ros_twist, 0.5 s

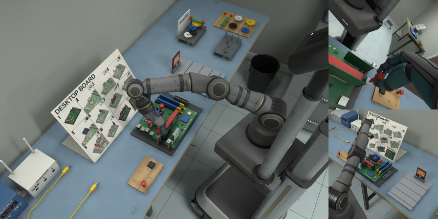R 342 369 131, 0 0 -100, -100 -9 0, 14, tips 13 26 104, 20 51 106, 5 53 105. Base. Camera -177 807 1157, 45 -41 -79, -67 -74 0

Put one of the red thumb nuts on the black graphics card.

twist: {linear: {x: 0.003, y: 0.002, z: -0.011}, angular: {x: 0.00, y: 0.00, z: 0.00}}
gripper: {position: 0.000}
thumb: {thumb_x: 0.000, thumb_y: 0.000, thumb_z: 0.000}
index: {index_x: 0.000, index_y: 0.000, index_z: 0.000}
middle: {middle_x: 0.000, middle_y: 0.000, middle_z: 0.000}
cmd_vel: {linear: {x: 0.000, y: 0.000}, angular: {z: 0.000}}
